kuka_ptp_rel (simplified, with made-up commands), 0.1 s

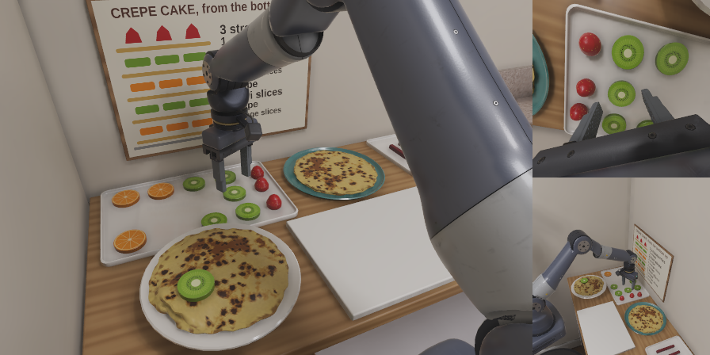R joints 9 53 62 0 65 -20, 617 -89 50, 0 0 -100, -19 98 0, 65. Torso joints 507. Base. Camera 107 256 437, 64 -55 -53, -65 -76 -1

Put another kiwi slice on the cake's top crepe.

GRIP(65.0)
